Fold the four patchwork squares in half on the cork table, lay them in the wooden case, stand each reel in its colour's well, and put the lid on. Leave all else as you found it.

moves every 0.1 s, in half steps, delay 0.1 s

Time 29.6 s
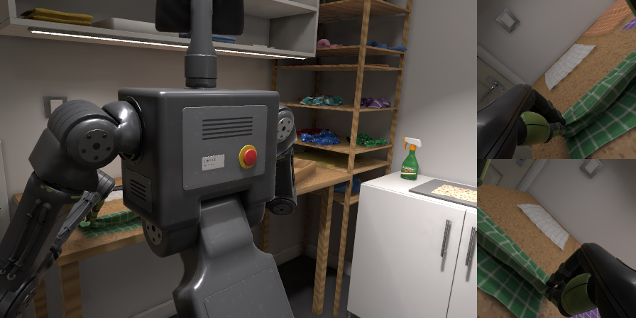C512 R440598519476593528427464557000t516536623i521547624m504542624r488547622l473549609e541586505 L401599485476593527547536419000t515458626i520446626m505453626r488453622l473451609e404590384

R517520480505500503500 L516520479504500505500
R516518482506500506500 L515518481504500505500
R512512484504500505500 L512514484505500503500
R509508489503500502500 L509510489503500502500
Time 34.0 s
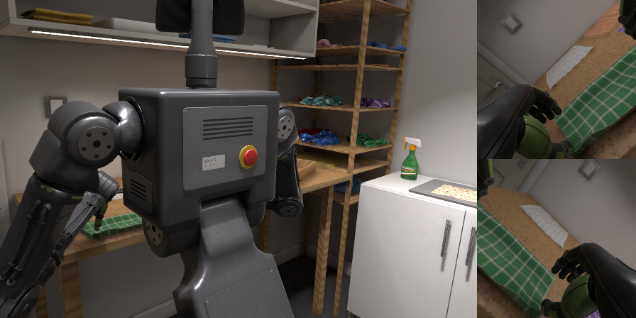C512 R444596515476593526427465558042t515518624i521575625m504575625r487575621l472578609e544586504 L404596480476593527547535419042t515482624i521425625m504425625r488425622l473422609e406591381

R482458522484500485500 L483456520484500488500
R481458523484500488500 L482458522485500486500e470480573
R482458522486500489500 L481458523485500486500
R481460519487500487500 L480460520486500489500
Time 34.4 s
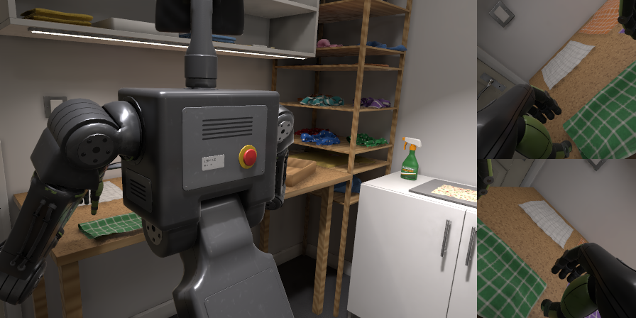C512 R440587519486598515424480561042t515518624i521575625m504575625r487575621l472578609e531583511 L401587485486598516550521416042t515482624i521425625m504425625r488425622l473422609e401589397

R486468515489500491500 L486468515489500491500
R491478511492500495500 L492478509493500493500
R495488504 L498486503
hold
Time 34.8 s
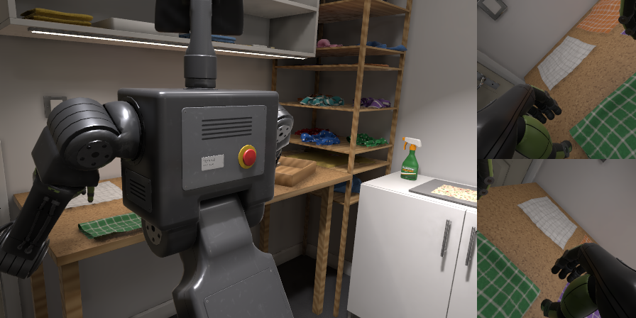C512 R437581523493600506422491563042t515518624i521575625m504575625r487575621l472578609e521579516 L398581488494600507551509415042t515482624i521425625m504425625r488425622l473422609e397584408

hold
hold
R501498498
hold
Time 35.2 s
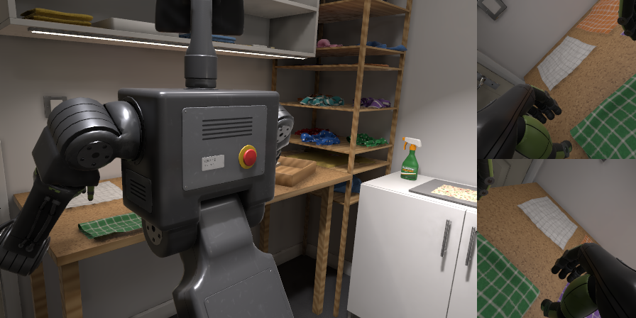C512 R437580523493600506422491563042t515518624i521575625m504575625r487575621l472578609e520579516 L398580488494600507551509415042t515482624i521425625m504425625r488425622l473422609e397584409

hold
R502498497
hold
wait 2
B504501500
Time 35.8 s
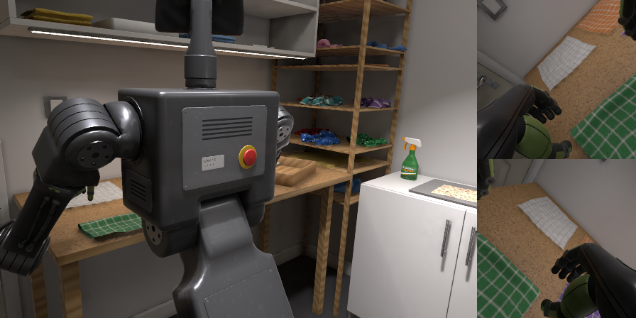C512 R437580522493600506422491563042t515518624i521575625m504575625r487575621l472578609e520579516 L398580488494600507551509415042t515482624i521425625m504425625r488425622l473422609e397584409

B514505501
B525511501
B531513501
B529512501
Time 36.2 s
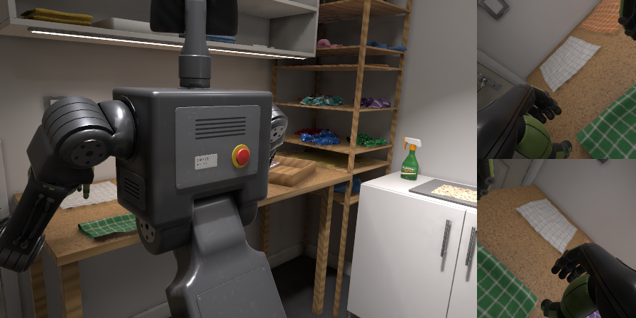C512 R431580526493600506422490562042t515518624i521575625m504575625r487575621l472578609e514579519 L392580491493600507551510415042t515482624i521425625m504425625r488425622l473422609e391584411

B517507501
hold
R521490490502500501500
hold
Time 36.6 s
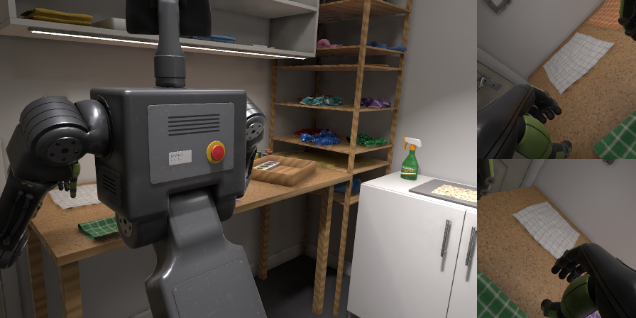C512 R422580529494600506422492562042t515518624i521575625m504575625r487575621l472578609e506579523 L383581495494600507552509415042t515482624i521425625m504425625r488425622l473422609e383584415

hold
hold
hold
hold
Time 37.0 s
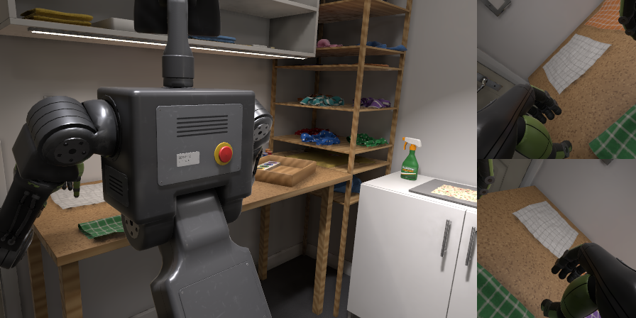C512 R424580529494600506422491562042t515518624i521575625m504575625r487575621l472578609e507579523 L385581495494600507552509415042t515482624i521425625m504425625r488425622l473422609e384584415

hold
hold
R500498500 L500498500
R489502514 L489502514
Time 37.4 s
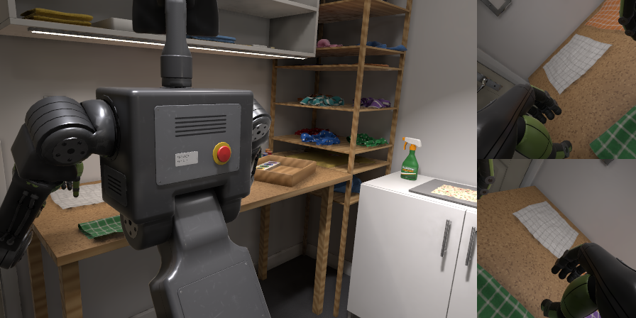C512 R424580529494600506422491562042t515518624i521575625m504575625r487575621l472578609e507579523 L385580494494600507552509415042t515482624i521425625m504425625r488425622l473422609e384584415

R477508528498500499500 L479508529498500499500
R468512544497500498500 L469512545498500496500
R461514554 L463516555
R459516557498500499500 L460516560498500499500
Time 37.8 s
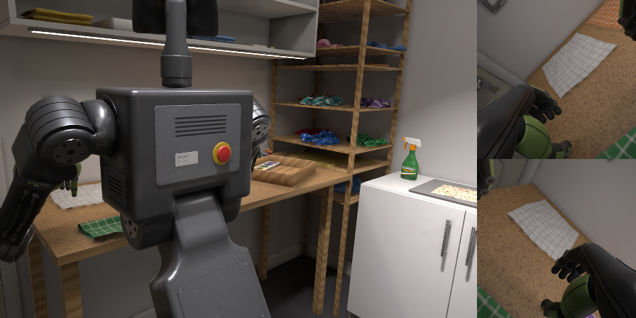C512 R418582537495600505422493562042t515518624i521575625m504575625r487575621l472578609e504578524 L379583502495600505552507415042t515482624i521425625m504425625r488425622l473422609e383582418

R459516557498500496500 L460516560497500498500
R459516557 L460514560
R456516558498500499500 L460514560498500499500
R459516557498500499500 L461516558498500499500e480462535
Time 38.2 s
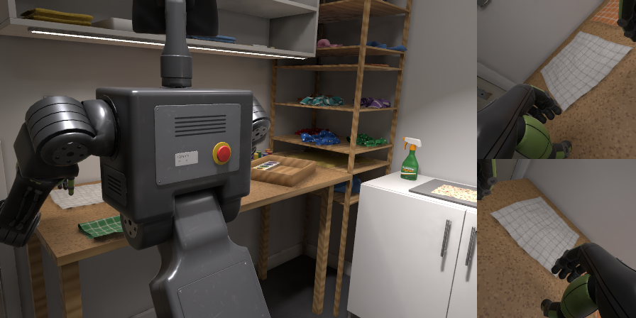C512 R409587550498600503422496562042t515518624i521575625m504575625r487575621l472578609e498575526 L370587516497600503552504414042t515482624i521425625m504425625r488425622l473422609e383578427

R459516557498500499500 L462516561499500497500e468448532
R458516556499500497500 L458516559499500497500e475448536
R459516554499500497500 L459514557499500497500e491456544
R468512544 L469510545
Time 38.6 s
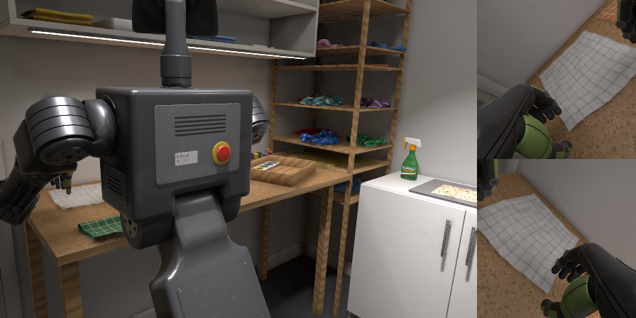C512 R399591563500600501422499562042t515518624i521575625m504575625r487575621l472578609e489569528 L361591530500600500551501414042t515482624i521425625m504425625r488425622l473422609e378568435

R479506529500500500500 L481506530500500500500
R490500512 L491500514
L499498502
hold
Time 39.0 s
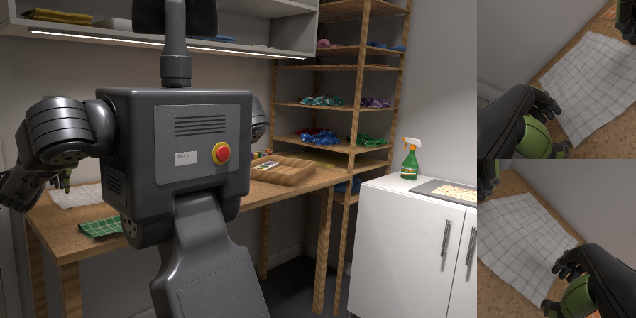C512 R395592569500600500422500562042t515518624i521575625m504575625r487575621l472578609e483565529 L357593536500600500552500414042t515482624i521425625m504425625r488425622l473422609e378563441

hold
R501508503 L499508502
R498518506 L495518504
R495528508 L495526508
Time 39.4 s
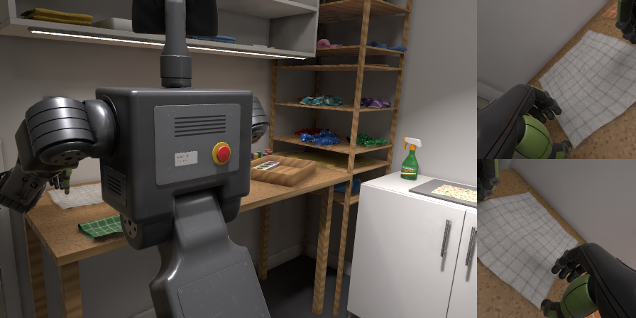C512 R395594570500600500422500562042t515518624i521575625m504575625r487575621l472578609e483566528 L357594536500600500552500414042t515482624i521425625m504425625r488425622l473422609e379563441

R492534509 L492534509
R493538507 L493538507
R495536504 L497538505
R500528500 L499528502
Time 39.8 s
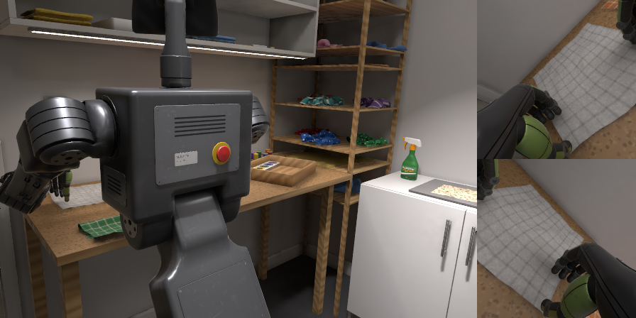C512 R393602572500600500422500562042t515518624i521575625m504575625r487575621l472578609e482567527 L355602538500600500552500414042t515482624i521425625m504425625r488425622l473422609e380564442

R503520499 L498518499
R501510498 L501508498
hold
hold
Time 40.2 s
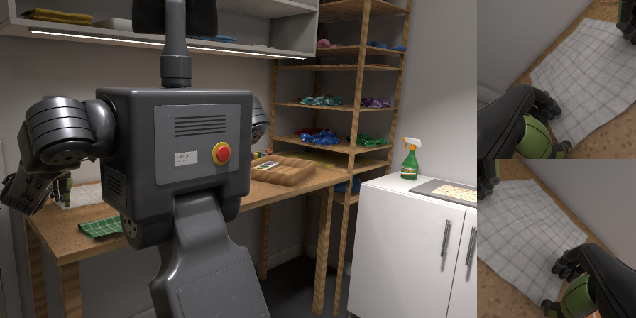C512 R393606572500600500422500562042t515518624i521575625m504575625r487575621l472578609e482568526 L355606539500600500552500414042t515482624i521425625m504425625r488425622l473422609e382565443

hold
hold
hold
R502496497
hold
R501496498
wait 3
R502500497 L500500496
R502504497 L500504496
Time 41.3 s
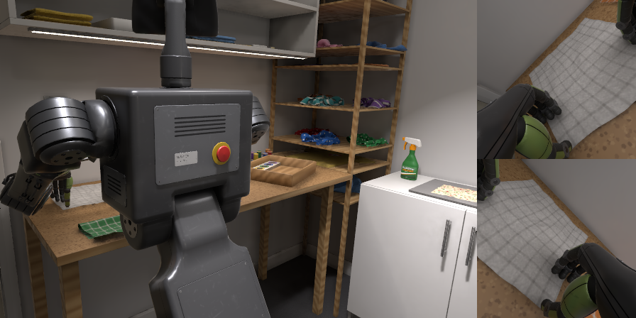C512 R393606572500600500422500562042t515518624i521575625m504575625r487575621l472578609e482568526 L355606539500600500552500414042t515482624i521425625m504425625r488425622l473422609e382565443

R501506498 L501506498
R501504498 L501504498
R501504498 L501504498
R501504498 L502504497
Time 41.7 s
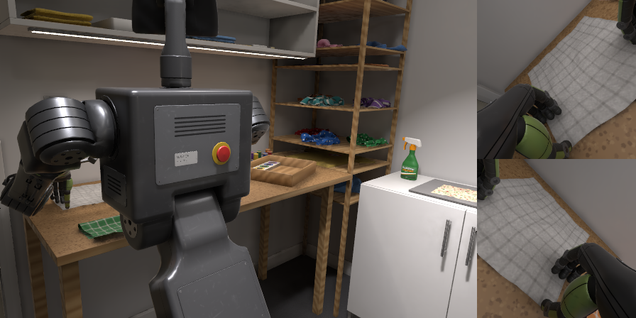C512 R393607572500600500422500562042t515518624i521575625m504575625r487575621l472578609e482568526 L355608539500600500552500414042t515482624i521425625m504425625r488425622l473422609e382566443

R502506497 L502504497
Rm500501500 L501506498
L501508498
hold
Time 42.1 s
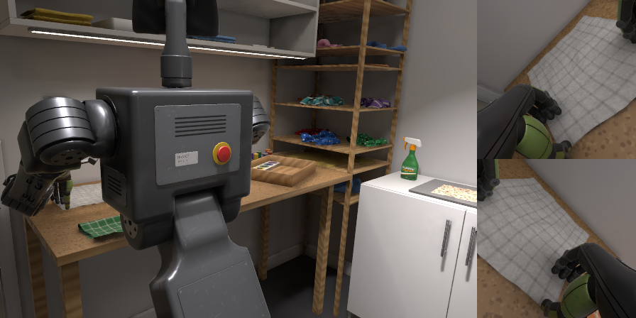C512 R393607572500600500422500562042t515519624i521575625m504575625r487575621l472578609e482568525 L355608539500600500551500414042t515482624i521425625m504425625r488425622l473422609e382566443

R501508498
L501508498
Rt500500501
Rm501500500
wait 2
Rt500506500i500495500m500495500r500495500l500494500 Lt501495500i500505500m500505500r500505500l500506500
hold
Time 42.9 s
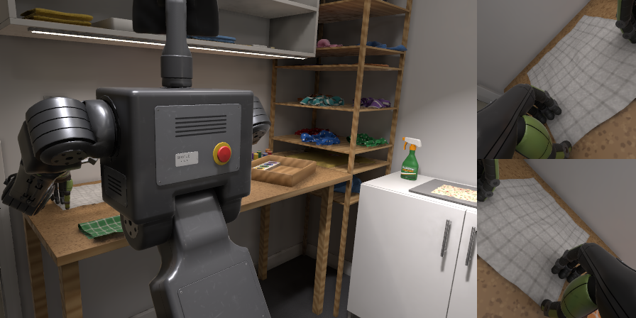C512 R393607572500600500422500562042t515518625i521575625m505575625r487575621l472578609e481568526 L355608539500600500552500414042t515482624i521425625m504425625r488425622l473422609e382565443

R501508498l500494500 Lm500505500r500505500
Rt500507499i500495500m499495500r500495500l500495500 Li500505500m500505500r500505500l500505500
Rt500507499m500495500l500495500 Lt500495500m500505500r500505500l500505500
R501506498i500495500m500495500r500496500l500495500 Li500505500m500505500r500505500l500505500
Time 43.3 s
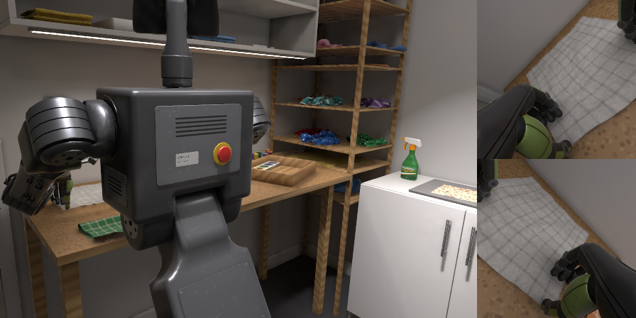C512 R393607572500600500422500562035t515520625i521570625m504570625r487570621l472571609e481568526 L355608538500600500551500414036t515481624i521430625m504430625r488430622l473429609e382565443

Rt500507500i500495500m500495500r500496500l500495500 L501506498t501499500i500505500m500505500r500505500l500505500
Ri500495500m500495500r500496500l501495500 Li500505500m500505500r500505500l500505500
Rt501507500i500495500m500495500r500496500l501495500 Li500505500m500505500r500505500l500505500
R503508499t501509499i500495500m500495500r500495500l500495500 Lt501499500i500505500m500505500r500505500l500505500
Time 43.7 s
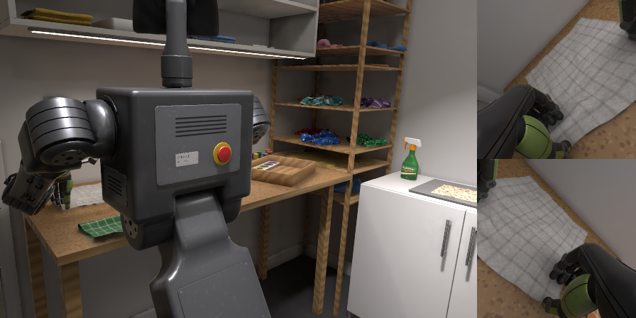C512 R393607572500600500422500562026t514522625i521564625m504563625r487565621l472564609e481568526 L355608539500600500551500414030t514481625i521436625m504436625r488437622l472435609e382565443

Rt501510499i500495500m500495500l500496500 Li500505500m500505500r500505500l500504500
Ri500495500m500495500r500495500l500496500 Li500505500m500505500r500505500l500505500
R500506500t500509499i500495500m500495500r500495500l500495500 L499508497500498500500i500506500m500506500r500505500l500505500
Rt500509499i500495500m500495500r500495500l500495500 Li500506500m500506500r500505500l500505500
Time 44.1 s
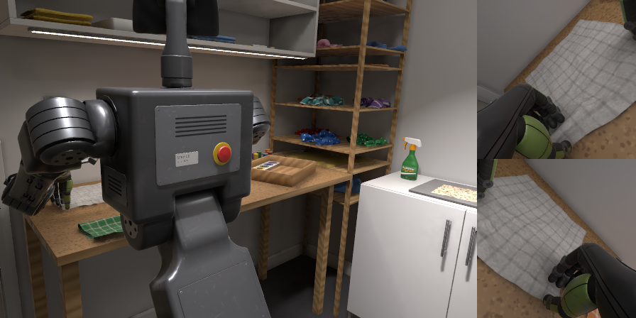C512 R393607572500600500422500562016t515527625i521558625m504557625r487559621l472559609e481568526 L355608539500600500551500414025t514482625i521441626m504442626r488443622l472441609e382565443

Rt500508499i500494500m500495500r500495500l500495500 Li500507500m500506500r500506500l500505500
Rt500508500i500494500m500495500r500495500l500495500 Li500508499m500506500r500506500l500505500
Rt501507500i500494499m500495500r500495500l500495500 L503508495i500508498m500506500r500506500l500505500
Rt501508499i500494498m500495499r500495500 Lt501488499i499507498m500502499
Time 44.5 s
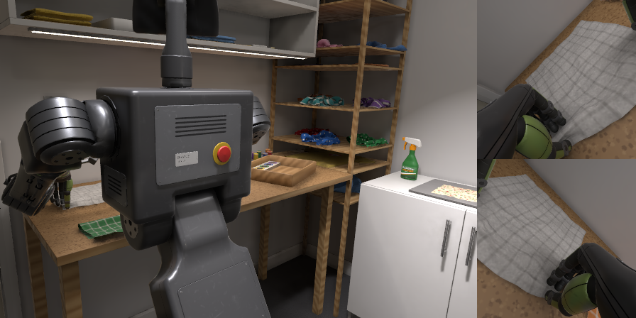C512 R393607572500600500422500562004t514533625i521552626m504551626r487553622l472553609e481568526 L355608539500600501552501415018t515481625i521446627m504449626r488450622l472447609e382566443

R504508498t501510499r500495500 Lt502474494i499511495m500504497
Rt501512496i499496498 Lt504462487i498516492m501507495
Rt503525491i498489496m501494497 Lt504464485i498517491m501510495
Rt505536482i497482491m501490494 L501506498t503469487
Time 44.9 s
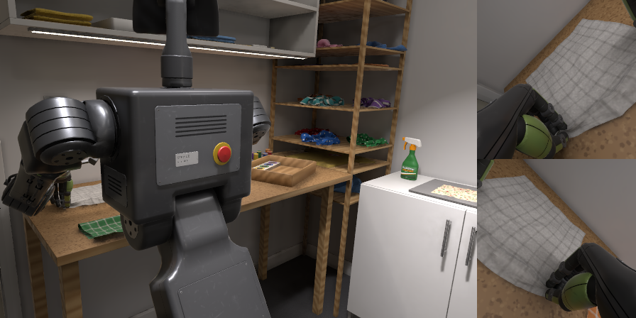C512 R393607572500600500422500562000t515536626i521548625m504549626r487547622l472549609e481568526 L355609538500600500552500415000t516468623i521455624m504453624r488453622l472450609e383566443

Rt505538480i498480490m501490494
Rt505538481 Lt503468486
Rt506535482 Lt503468486
L499508497
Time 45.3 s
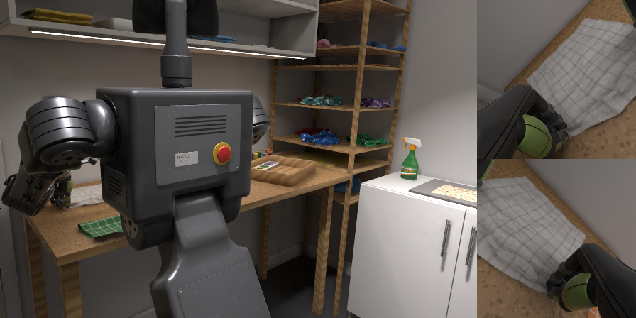C512 R393607572500600500422500562000t514540624i521548625m503547624r487547622l472549609e481568525 L355609539500600500552500415000t516467623i521454624m504454624r488453622l472451609e383566443

R503508499m502492496 Lt503468486
hold
hold
L501506498t503468486
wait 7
L500508500
hold
hold
R503500495 L502500494
